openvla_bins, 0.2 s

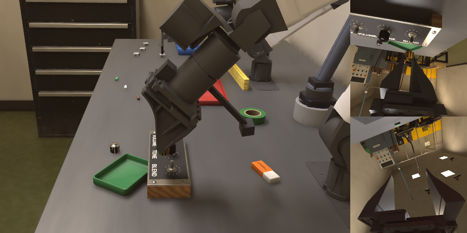R -17 -235 1162, -98 16 -14, 18 29 -94, 75. L -19 47 657, -67 66 34, -5 42 -91, 18. Camera 393, 2 -91 -41

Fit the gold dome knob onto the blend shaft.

128 128 128 128 128 128 255 138 133 130 128 129 126 27
